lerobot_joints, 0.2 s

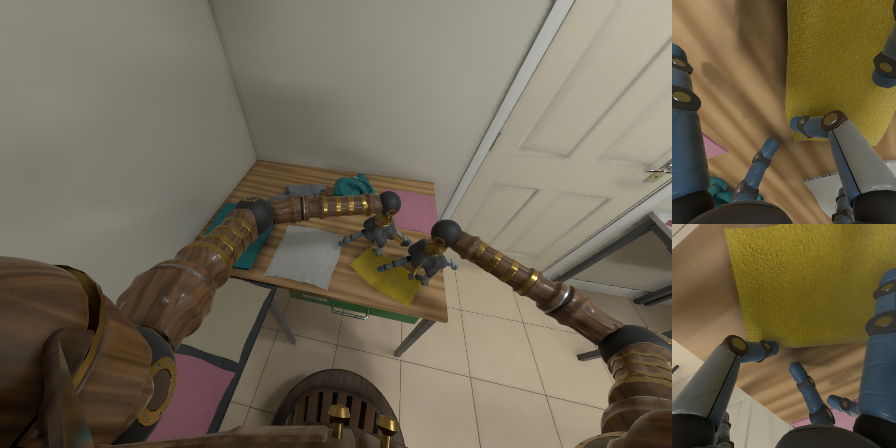R joints 60 60 -103 114 52 -86 45, 604 -216 805, 13 3 -99, 97 21 14, 29, tips 0 -24 179, 145 0 158, 0 25 179, -146 0 157. L joints 16 65 -93 84 58 -85 83, 696 -46 804, 12 4 -99, -97 -21 -13, 30, tips 0 25 178, 146 0 158, 0 -25 179, -146 0 158. Torso joints 352. Base. Head 11 49. Camera 113 13 1593, 64 12 -76, 18 -98 0
{"right_j1.pos": 59.8, "right_j2.pos": 59.9, "right_j3.pos": -102.6, "right_j4.pos": 113.8, "right_j5.pos": 52.1, "right_j6.pos": -85.8, "right_j7.pos": 44.7, "right_grip.pos": 15, "right_thumb_x.pos": 0.0, "right_thumb_y.pos": -23.6, "right_thumb_z.pos": 178.6, "right_index_x.pos": 145.2, "right_index_y.pos": 0.4, "right_index_z.pos": 158.4, "right_middle_x.pos": -0.3, "right_middle_y.pos": 24.9, "right_middle_z.pos": 178.6, "right_ring_x.pos": -145.8, "right_ring_y.pos": 0.0, "right_ring_z.pos": 157.2, "left_j1.pos": 16.3, "left_j2.pos": 65.3, "left_j3.pos": -93.0, "left_j4.pos": 84.4, "left_j5.pos": 58.1, "left_j6.pos": -84.6, "left_j7.pos": 83.0, "left_grip.pos": 15, "left_thumb_x.pos": 0.0, "left_thumb_y.pos": 24.7, "left_thumb_z.pos": 178.3, "left_index_x.pos": 146.1, "left_index_y.pos": -0.2, "left_index_z.pos": 157.5, "left_middle_x.pos": 0.2, "left_middle_y.pos": -25.1, "left_middle_z.pos": 179.0, "left_ring_x.pos": -145.9, "left_ring_y.pos": 0.0, "left_ring_z.pos": 157.7, "t1.pos": 351.9, "forward.pos": 0.0, "left.pos": 0.0, "turn_left.pos": 0.0, "pan.pos": 10.6, "tilt.pos": 49.0}

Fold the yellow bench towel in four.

{"right_j1.pos": 61.0, "right_j2.pos": 59.5, "right_j3.pos": -103.1, "right_j4.pos": 114.5, "right_j5.pos": 51.3, "right_j6.pos": -86.5, "right_j7.pos": 46.6, "right_grip.pos": 17, "right_thumb_x.pos": 0.0, "right_thumb_y.pos": -27.8, "right_thumb_z.pos": 180.3, "right_index_x.pos": 145.3, "right_index_y.pos": 0.3, "right_index_z.pos": 158.4, "right_middle_x.pos": -0.3, "right_middle_y.pos": 25.2, "right_middle_z.pos": 178.7, "right_ring_x.pos": -145.9, "right_ring_y.pos": 0.0, "right_ring_z.pos": 157.2, "left_j1.pos": 13.5, "left_j2.pos": 65.5, "left_j3.pos": -92.1, "left_j4.pos": 80.7, "left_j5.pos": 58.2, "left_j6.pos": -83.0, "left_j7.pos": 79.9, "left_grip.pos": 17, "left_thumb_x.pos": 0.0, "left_thumb_y.pos": 28.1, "left_thumb_z.pos": 180.1, "left_index_x.pos": 146.2, "left_index_y.pos": 0.1, "left_index_z.pos": 157.4, "left_middle_x.pos": 0.2, "left_middle_y.pos": -25.0, "left_middle_z.pos": 179.0, "left_ring_x.pos": -145.6, "left_ring_y.pos": 0.0, "left_ring_z.pos": 158.0, "t1.pos": 351.6, "forward.pos": -0.2, "left.pos": 0.0, "turn_left.pos": 0.0, "pan.pos": 10.6, "tilt.pos": 49.0}
